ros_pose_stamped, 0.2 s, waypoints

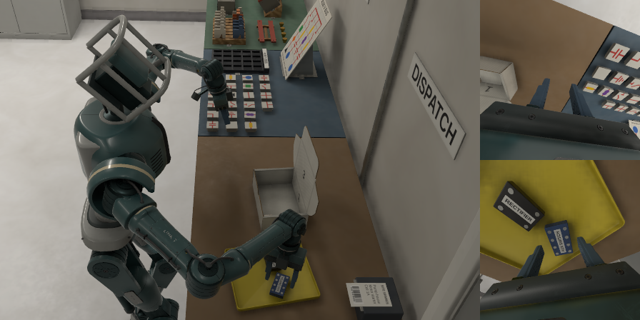R 480 -319 940, -10 -18 -98, 90 -44 -1, 66. L 366 309 1077, 25 -1 -97, 0 100 -1, 40. Base. Camera 241 -1133 2125, 10 75 -66, 99 -10 3
right_pose: {position: {x: 0.4799, y: -0.3188, z: 0.9397}, orientation: {x: 0.843, y: 0.527, z: -0.091, w: 0.052}}
right_gripper: {position: 0.0656}
left_pose: {position: {x: 0.3659, y: 0.3095, z: 1.0766}, orientation: {x: 0.001, y: 0.992, z: -0.003, w: 0.127}}
left_gripper: {position: 0.0396}
base: {forward: 0.0000, left: 0.0000, turn_left: 0.000}

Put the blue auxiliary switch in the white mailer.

right_pose: {position: {x: 0.4796, y: -0.3189, z: 0.9268}, orientation: {x: 0.843, y: 0.527, z: -0.090, w: 0.053}}
base: {forward: -0.0001, left: 0.0001, turn_left: 0.000}
